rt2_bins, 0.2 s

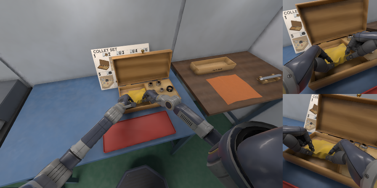R 545 -143 37, 21 50 -84, 97 1 25, 0, tips 18 43 125, 16 57 126, 6 45 63, -10 43 56, -22 42 50. L 544 -64 38, 22 -49 -84, -97 0 -25, 0, tips 16 -37 125, 17 -52 126, 7 -45 63, -10 -43 56, -22 -42 51. Base. Head -14 50. Camera 109 -19 645, 63 -15 -77, -24 -97 0

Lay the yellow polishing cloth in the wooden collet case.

0 128 128 129 128 128 128 255 128 128 128 128 128 128 128 128 128 128 128 128 128 128 128 128 128 128 128 128 128 255 128 128 128 128 128 128 128 128 128 128 128 128 128 128 128 128 128 128 128 128
